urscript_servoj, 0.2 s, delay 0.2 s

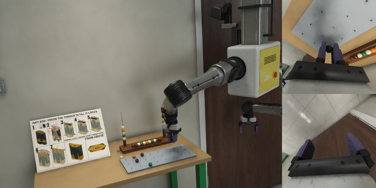R joints -41 4 -5 130 0 -89 58, 140 -220 721, 0 0 -100, 78 62 0, 94. L joints 22 86 -61 126 62 -61 -29, 284 424 849, 0 0 -100, 96 26 0, 19. Torso joints 374. Base. Camera -705 1537 1503, 72 -65 -24, -69 -72 -9
servoj([-0.7198, 0.0684, -0.0882, 2.2750, -0.0030, -1.5502, 1.0112]) # right
rq_move(0) # right
servoj([0.3800, 1.5090, -1.0716, 2.2037, 1.0737, -1.0697, -0.4992]) # left
rq_move(204) # left
set_torso([0.374])
set_base([0.000, 0.000, 0.0000])

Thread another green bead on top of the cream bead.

servoj([0.5279, 1.5006, -0.9342, 2.0828, 1.3157, -1.2513, -0.7040]) # left
rq_move(214) # left
set_base([0.000, 0.000, -0.0002])
